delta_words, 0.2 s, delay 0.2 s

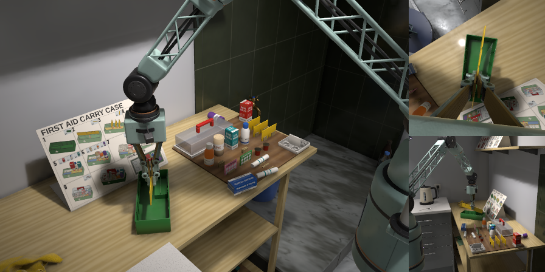R -179 722 909, 0 100 0, -99 0 -12, 2. Camera 847, 0 52 85, 100 0 0

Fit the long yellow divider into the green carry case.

R down 6 away 1 tipaway 4 close 1
